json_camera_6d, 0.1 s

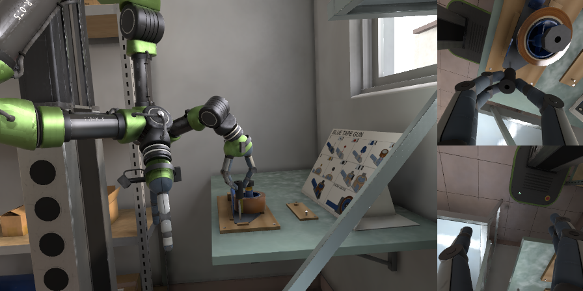R -119 182 607, 6 99 10, -29 -8 95, 126, tips 0 -75 146, 12 74 147, -12 74 147. L 65 118 860, 5 99 9, 95 -7 30, 16, tips 0 15 145, 12 -18 146, -12 -18 146. Base. Camera 338, -6 -99 -10
{"right": {"position": [-0.119, 0.182, 0.607], "rotation": [-0.953, 0.089, -0.288, -0.295, -0.075, 0.953], "gripper": 0.126, "thumb": [0.000, -0.075, 0.146], "index": [0.012, 0.074, 0.147], "middle": [-0.012, 0.074, 0.147]}, "left": {"position": [0.065, 0.118, 0.860], "rotation": [-0.302, -0.073, 0.950, 0.952, -0.070, 0.298], "gripper": 0.016, "thumb": [0.000, 0.015, 0.145], "index": [0.012, -0.018, 0.146], "middle": [-0.012, -0.018, 0.146]}, "base": [0.000, 0.000, 0.000]}

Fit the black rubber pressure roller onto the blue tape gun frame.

{"right": {"position": [-0.120, 0.182, 0.607], "rotation": [-0.954, 0.088, -0.288, -0.295, -0.075, 0.953], "gripper": 0.126, "thumb": [0.000, -0.075, 0.146], "index": [0.012, 0.074, 0.147], "middle": [-0.012, 0.074, 0.147]}, "left": {"position": [0.064, 0.121, 0.865], "rotation": [-0.302, -0.074, 0.950, 0.952, -0.061, 0.298], "gripper": 0.001, "thumb": [0.000, 0.008, 0.142], "index": [0.012, -0.011, 0.144], "middle": [-0.012, -0.011, 0.144]}, "base": [0.000, 0.000, 0.000]}
